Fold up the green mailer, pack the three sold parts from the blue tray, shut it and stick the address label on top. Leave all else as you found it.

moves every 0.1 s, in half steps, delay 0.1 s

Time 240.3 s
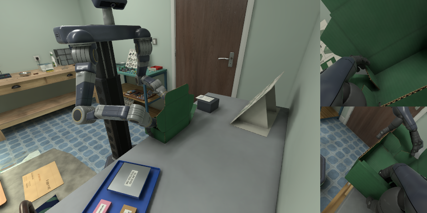C526 R481625417504600506551493586015t516537623i521569625m504566624r487565621l473568609e398588413 L513620461517594469426533559096t516524615i521381616m504381617r488380614l472385594e451588563

Rr500502501 Lt500503499
Rt500495500
Rt500497500
hold
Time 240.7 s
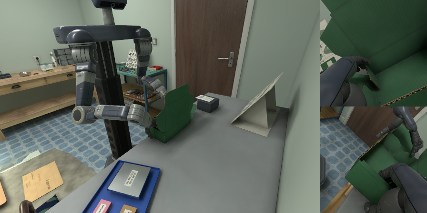C526 R481625417504600506551493586024t515528624i521567625m504567625r487567622l473569609e398588413 L513620461517593469426533559096t516527614i521381616m504381617r488380614l472385594e451588563

Lt500500501
Lt499500501
Lt499499501
hold
R497500500 Lt499499501m499507503
Lt499499500
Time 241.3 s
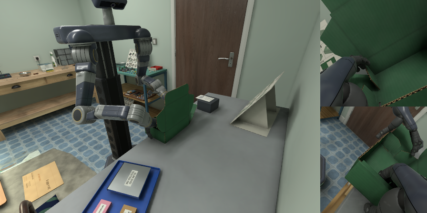C526 R481625417504600506551493586025t515527624i521567625m504567625r487567622l473569609e398588413 L513620461517593469426533559096t515526616i521381616m504381618r488380614l472385594e451588563

Lt499499500
Lt499499500
Lt500500499m499507502
hold
R504500505 Lt501500500
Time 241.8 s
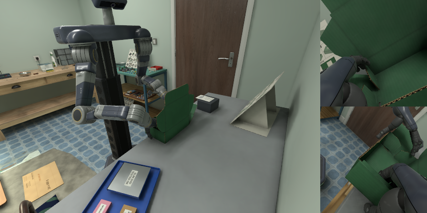C526 R481625417504600506551493586025t515527624i521567625m504567625r487567622l473569609e398588413 L513620461517593469426533559096t515525615i521381616m504381618r488380614l472385594e451588563

R506500508
hold
R500498503
Lm500506502
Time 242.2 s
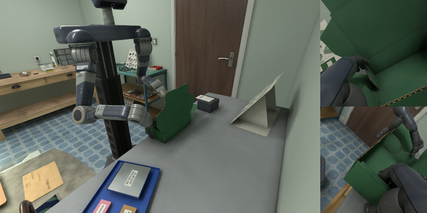C526 R482625418504600506551493586025t515527624i521567625m504567625r487567622l473569609e399588413 L513620461517593469426533559096t515525616i521381616m504381617r488380614l472385594e451588563

hold
R498498501500502500500t500497500i500503500m500503500r500502500l500503500
R498490501500508500500
R497480500500516500500r500502500e488504507
R496470501500522500500
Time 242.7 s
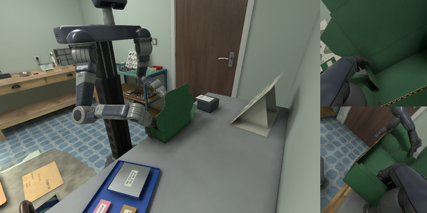C526 R482623418504600506556493582030t515524624i521569625m504569625r487569622l473572609e397589414 L513620461516594469426533559096t515525616i521381616m504381617r488380614l472385594e451588563

R494460502502526499500 Lt500501500
R494442499503518498500
R491430495505506496500
R487450487
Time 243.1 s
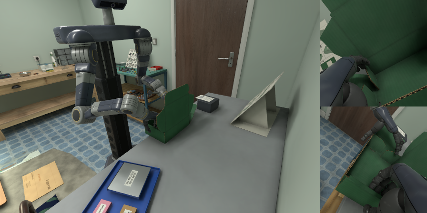C526 R480611417507600507566490574030t515524624i521570625m504569625r487570622l473572609e395589415 L513620461516594469426533559096t515526615i521381616m504381617r488380614l472385594e451588563

R485482484
R490506490 Lt501499500
R496520498
R500526503 Lt501499499
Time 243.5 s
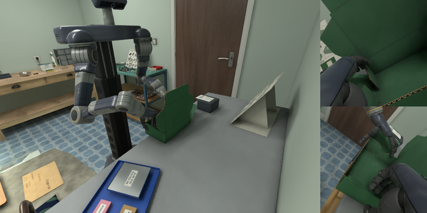C526 R478610415507599508566489574030t515524624i521570625m504569625r487570622l473572609e394589416 L513620461516594469426533559096t515525615i521381616m504381617r488380614l472385594e451588563

R498526501
R499526498
Ri500501501m500502503
Lt500502500
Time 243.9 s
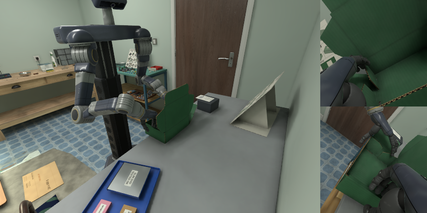C526 R479611416509599508566488574029t515524624i521568625m504568623r487570622l473572609e394590417 L513620461516594469426533559096t515523615i521381616m504380617r488380614l472385594e451588563

Rm500503504 Lt500502500
Ri500502501m500503504
Rm500504505 L502506499t500505497i500495496m500502499r500495496l499496496
Ri500502501 L502498499m500501498
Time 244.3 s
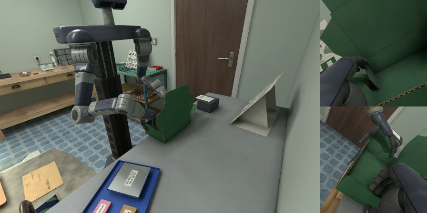C526 R479611415509599509566487574029t515524624i521568625m504568623r487570622l473572609e394590417 L513620461516594469426532559096t515527615i521380615m504380617r487379612l472384593e451588563

L500486497m500500498l499496496
Rm499505505 L500464497m500497498l499497497
R499518498i500503501 L503450500503502500500m500495498
R499500498m499506506 L508442501507510502500
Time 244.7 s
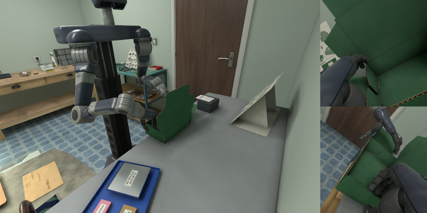C526 R479611415509599509566487574029t515524624i521569626m504568624r487570622l473572609e394590417 L513613461515594470426531560096t515530612i521376613m504378614r487375610l471380590e452589561

R501482502e502490480 L514440502512518503500l500499499
R509470511497508505500i500499499m500506503e505490481 L517442505517524505500m500499500
R515466522493516508500m501499498 L515446509517526505500
R518478529493522511500m501497497 L509458508511522504500
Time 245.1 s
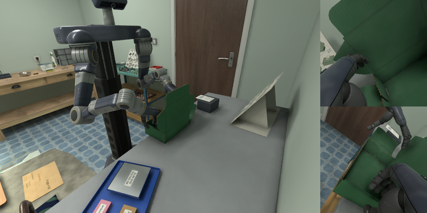C526 R481606417505600505571493570032t515524624i521570625m504573629r487570622l473572609e396588413 L516600462508597479436521574096t515530612i521376612m504376613r487375610l471380589e457595549

R520488535492526512500m500497497 L505474506508514504500
R522492534490528510500m500498498 L502488503506508501500
R521494529491524507500
R515496522494518505500 L500500503
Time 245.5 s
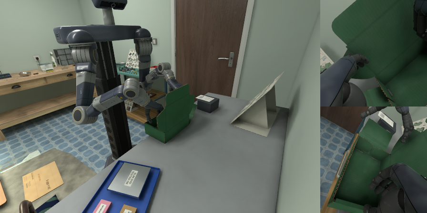C526 R485604424497600499583503555030t515524624i521570625m504569625r487570622l473572609e400588413 L517597463505598482442518579096t515530612i521376612m504376613r487375610l471380589e460596542

R508496514497512502500
hold
R500500503
hold
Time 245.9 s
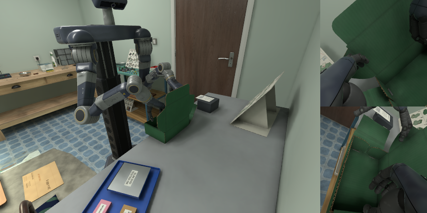C526 R486603425496600497586505551030t515524624i521570625m504569625r487570622l473572609e401588413 L517597463505598482442518579096t515530612i521376612m504376613r487375610l471380589e459596542

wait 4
L497498502
hold
hold
R500500503498502501500 Li500501501m500501501l500501501
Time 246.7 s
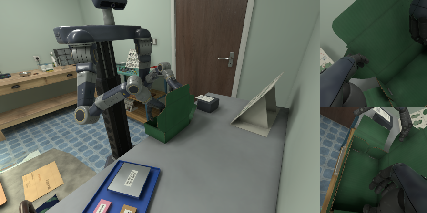C526 R486603425496600497586505551030t515524624i521570625m504569625r487570622l473572609e401588413 L517597463505598482442518579096t515530612i521376612m504376613r487375610l471380589e459596542

R506500511498508504500 L503496508497508500500t500493505i500510507m500509507r500508507l501509508
R515502522496516508500 L508492514496518498500t500488508i500513509m500512509r500511508l501511510
R522504531494522512500 L515490522495526497500i500513508m500513508r500512508l501510508
R529506536496528514500 L518486526493532495500t500494503i500513506m500513505r500513506l500510507
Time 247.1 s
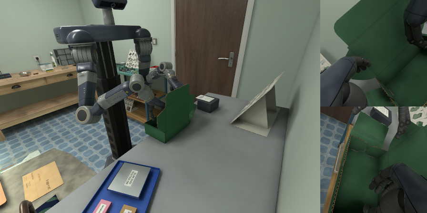C526 R489604429489599495591512541030t515524624i521570625m504569625r487570622l473572609e405587412 L518595466504598479452520585096t515520619i521389621m504387622r488386618l472390599e459596540

R527514535496530514500 L520484528493536495500t500497501i500513504m500513503r500512504l500509506
R522528528494526512500 L517484528493536495500t500493503i500510502m500511501r500511502l500509505
R512556518497514505500 L517484528491536495500t500493504i500509501m500512501r500511501l501507504
R505580509498504501500e478518527 L518486526491536495500t500489503i500513500m500513500r500513500
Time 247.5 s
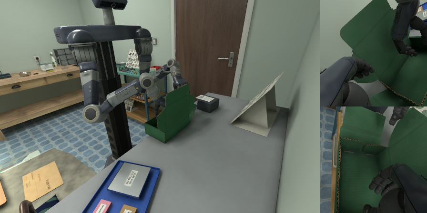C526 R494611435480598495595521523030t515524624i521570625m504569625r487570622l473572609e412587413 L523592471501596472478528594095t515513622i521403625m504403625r488401622l472402605e463597530

R499576506e474516525 L518488526492536493500t500489502i500513500m500512500r500512500
R498560501e477514523 L518492526493536495500t500487501i500512500m500512500r500512500l500508503
R498544501 L524498530492532496500t500490500i500513500m500512500r500512500l500509503
R498532501 L526504533490528497500t500492499i500511500m500512500r500512500l500509502e551492480
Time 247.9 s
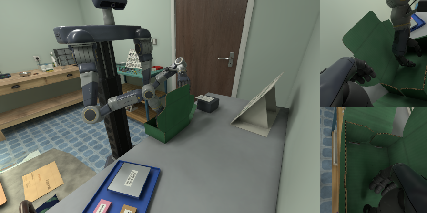C526 R494626436480598495595521523030t515524624i521570625m504569625r487570622l473572609e407590418 L528590477497594466505535594063t515498625i521421625m504420625r488418622l472410609e473596519

R498518501 L528512539487522500500t500490500i500505500m500505500r500505500l500513500e542496515
L532522544486516501500t500490500i500503500m500504500r500505500l500512500e534500537
Rm500502501 L534526542485512504500t500489500l500504500e530500545
Ri500504502 L536532543484512505500t500489500l500503500e531498549
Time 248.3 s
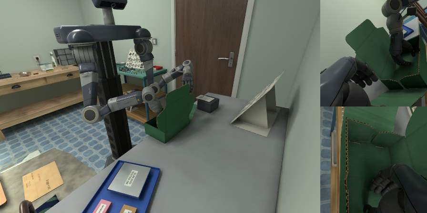C526 R495626436482598495595519523028t515524624i521566624m504568624r487570622l473572609e406591419 L534594486491589456518545588044t515486625i521427625m504427625r488426622l472423609e481595525

Ri500505502m500503501 L541544549480514503500t500496500i500503500m500502500e535494557
Ri500506502 L543554551478516505500t500498500i500500501m499500500l500502500e538490564
Rm499503501 L527570535485510504500t500498500i500499500m500499500e520492548
Ri500507502m499504501 L507584512m500499500e496500521
